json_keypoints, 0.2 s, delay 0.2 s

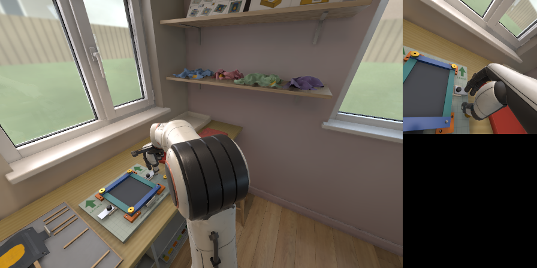R 628 -142 901, -1 1 -100, 99 -11 -1, 30, tips 21 41 177, 34 92 178, 9 92 178, -14 58 94, -31 55 84. Base. Camera 8 94 1452, 64 -59 -49, -68 -73 0
{"arm": {"points": [628.8, -143.0, 1021.0, 602.7, -139.3, 901.3, 652.8, -144.7, 900.8], "thumb": [21.3, 40.6, 176.6], "index": [33.8, 92.3, 178.1], "middle": [9.3, 92.3, 178.0], "ring": [-13.7, 57.5, 93.8], "little": [-30.6, 55.3, 84.3]}, "base": [0.0, 0.0, 0.000]}

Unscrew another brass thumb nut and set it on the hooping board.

{"arm": {"points": [658.0, -119.7, 1020.8, 634.5, -110.0, 900.8, 681.4, -128.9, 900.7], "thumb": [21.2, 40.7, 177.3], "index": [33.8, 92.4, 178.1], "middle": [9.3, 92.7, 177.8], "ring": [-13.7, 57.6, 94.0], "little": [-30.3, 55.3, 84.3]}, "base": [-0.1, 0.1, 0.000]}
